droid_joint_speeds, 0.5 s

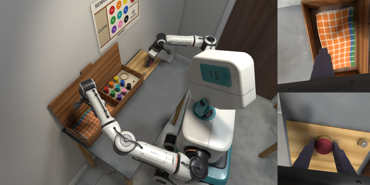R joints 107 82 -103 102 -95 81 -146, 464 -477 33, 25 -6 -97, 23 97 0, 49. L joints 104 8 -89 45 99 -102 -65, 591 95 131, 0 0 -100, 97 -24 0, 0. Torso joints 204. Base. Camera 200 529 1107, 19 -55 -81, -94 -34 1

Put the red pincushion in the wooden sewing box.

[0.09, -0.03, 0.12, -0.04, 0.06, 0.20, -0.02, 0.65, 0.00, 0.00, 0.00, 0.00, 0.00, 0.00, 0.00, 1.00, 0.000, 0.000, 0.000, 0.000]
